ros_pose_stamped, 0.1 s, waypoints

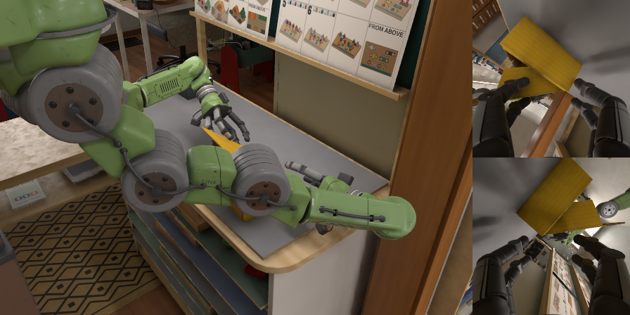R 531 -222 101, 1 99 -17, -67 13 73, 70, tips 18 -43 147, 18 43 147, -18 43 147, -18 -42 147. L 548 24 94, -15 -85 -51, 85 15 -50, 70, tips 18 44 147, 18 -42 147, -18 -43 147, -18 43 146. Base. Camera -107 -735 718, 54 62 -56, 74 -67 -2
right_pose: {position: {x: 0.5307, y: -0.2223, z: 0.1009}, orientation: {x: -0.272, y: 0.713, z: 0.601, w: 0.237}}
right_gripper: {position: 0.0700}
right_thumb: {thumb_x: 0.0183, thumb_y: -0.0426, thumb_z: 0.1467}
right_index: {index_x: 0.0184, index_y: 0.0434, index_z: 0.1468}
right_middle: {middle_x: -0.0184, middle_y: 0.0431, middle_z: 0.1467}
right_ring: {ring_x: -0.0184, ring_y: -0.0425, ring_z: 0.1467}
left_pose: {position: {x: 0.5482, y: 0.0239, z: 0.0940}, orientation: {x: 0.464, y: 0.733, z: -0.459, w: 0.189}}
left_gripper: {position: 0.0699}
left_thumb: {thumb_x: 0.0181, thumb_y: 0.0435, thumb_z: 0.1467}
left_index: {index_x: 0.0184, index_y: -0.0423, index_z: 0.1465}
left_middle: {middle_x: -0.0184, middle_y: -0.0432, middle_z: 0.1468}
left_ring: {ring_x: -0.0184, ring_y: 0.0427, ring_z: 0.1464}
base: {forward: 0.0000, left: 0.0000, turn_left: 0.000}

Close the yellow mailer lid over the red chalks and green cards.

right_pose: {position: {x: 0.5379, y: -0.2057, z: 0.1021}, orientation: {x: -0.241, y: 0.718, z: 0.618, w: 0.212}}
right_gripper: {position: 0.0704}
right_thumb: {thumb_x: 0.0183, thumb_y: -0.0428, thumb_z: 0.1467}
right_index: {index_x: 0.0184, index_y: 0.0438, index_z: 0.1471}
right_middle: {middle_x: -0.0184, middle_y: 0.0427, middle_z: 0.1467}
right_ring: {ring_x: -0.0184, ring_y: -0.0433, ring_z: 0.1464}
left_pose: {position: {x: 0.5480, y: 0.0230, z: 0.0926}, orientation: {x: 0.465, y: 0.733, z: -0.458, w: 0.191}}
left_gripper: {position: 0.0723}
left_thumb: {thumb_x: 0.0179, thumb_y: 0.0434, thumb_z: 0.1466}
left_index: {index_x: 0.0184, index_y: -0.0444, index_z: 0.1468}
left_middle: {middle_x: -0.0184, middle_y: -0.0404, middle_z: 0.1468}
left_ring: {ring_x: -0.0184, ring_y: 0.0430, ring_z: 0.1464}
base: {forward: 0.0003, left: -0.0002, turn_left: 0.000}
